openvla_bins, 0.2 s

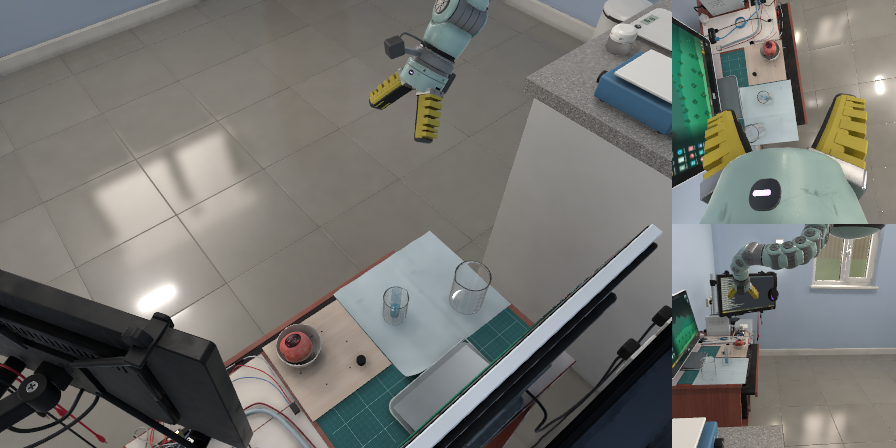R 103 -167 847, -45 80 40, -58 -60 54, 80. Camera 1711, -4 -63 -77

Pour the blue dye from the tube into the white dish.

129 135 116 116 102 103 123
